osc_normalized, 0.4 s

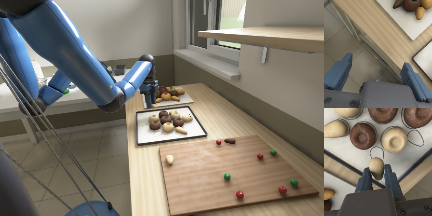R 535 16 74, 1 -1 -100, -97 -24 -1, 26. L 438 252 173, 52 5 -85, 10 -100 0, 94. Base. Camera 12 -675 459, 59 68 -43, 74 -67 -6

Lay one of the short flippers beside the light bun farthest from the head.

[-0.001, 0.001, -0.083, 0.000, 0.000, 0.000, 0.46, 0.000, 0.000, 0.000, 0.000, 0.000, 0.000, -1.00, 0.000, 0.000, 0.000]
